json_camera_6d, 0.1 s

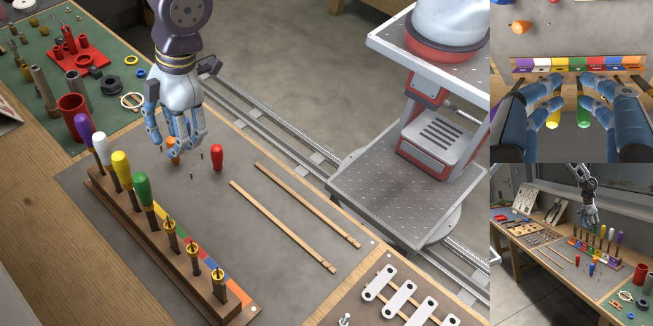R -123 -40 746, -14 72 69, 69 56 -45, 22, tips 18 -19 147, 18 19 147, -18 19 147, -18 -19 147. Camera 786, 0 -63 -78
{"arm": {"position": [-0.123, -0.040, 0.746], "rotation": [0.708, -0.414, 0.572, 0.693, 0.563, -0.450], "gripper": 0.022, "thumb": [0.018, -0.019, 0.147], "index": [0.018, 0.019, 0.147], "middle": [-0.018, 0.019, 0.147], "ring": [-0.018, -0.019, 0.147]}}

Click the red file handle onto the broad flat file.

{"arm": {"position": [-0.097, -0.054, 0.799], "rotation": [0.708, -0.417, 0.570, 0.693, 0.563, -0.450], "gripper": 0.022, "thumb": [0.018, -0.020, 0.147], "index": [0.018, 0.019, 0.146], "middle": [-0.018, 0.019, 0.146], "ring": [-0.018, -0.019, 0.147]}}
